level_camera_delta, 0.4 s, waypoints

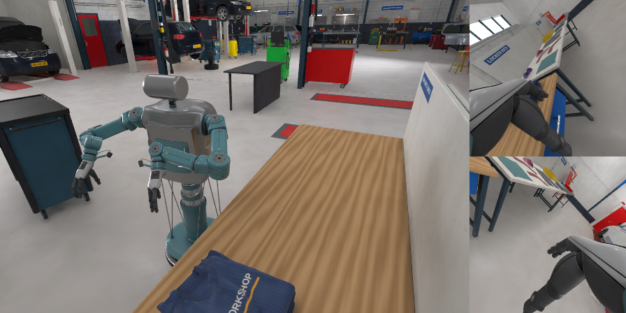R -717 690 1053, 0 100 0, -35 0 -94, 96, tips 15 -12 123, 21 104 125, 4 107 125. L -350 670 906, 2 99 -15, -9 15 98, 96, tips 15 12 123, 21 -103 125, 4 -106 125. Base. Camera 1623, -1 45 89, 100 3 0

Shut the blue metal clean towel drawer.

done
